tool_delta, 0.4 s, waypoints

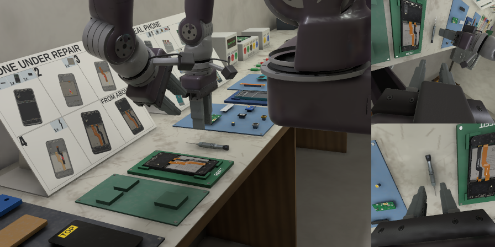R 8 364 1014, -1 100 0, -48 -1 -88, 30. L -43 248 827, 37 67 64, 33 -74 58, 32. Base. Camera 428, -3 34 94, 100 9 0

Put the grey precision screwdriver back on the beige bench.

R513500460500501500500 L500500500500500500500 B500500500
